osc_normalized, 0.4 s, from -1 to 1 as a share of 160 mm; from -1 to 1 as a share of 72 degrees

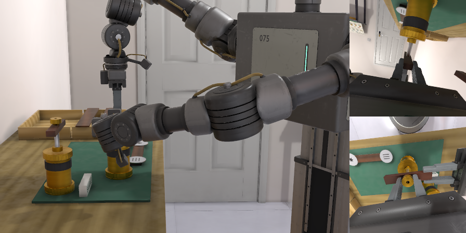R 420 -347 205, 0 0 -100, 42 91 0, 29. L 447 -299 182, -49 -86 -13, 87 -50 0, 22. Base. Camera 1001 803 483, -55 -81 -23, -83 56 0

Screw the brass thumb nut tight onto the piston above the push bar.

[0.002, 0.001, -0.002, -0.002, 0.000, -0.654, 0.58, 0.000, 0.000, 0.000, 0.000, 0.000, 0.000, 0.81, 0.000, 0.000, 0.000]
